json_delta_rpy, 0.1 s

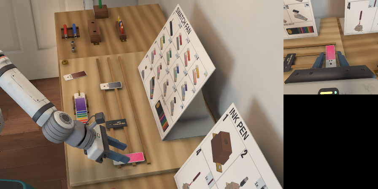R 726 -227 54, 76 22 -61, 28 -96 -1, 45. Camera 861 -1154 1003, -7 79 -61, 100 9 0

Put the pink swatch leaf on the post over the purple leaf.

{"arm": {"position": {"x": -0.6, "y": 0.9, "z": -4.2}, "rotation": {"roll": -0.2, "pitch": 0.1, "yaw": 0.0}}}
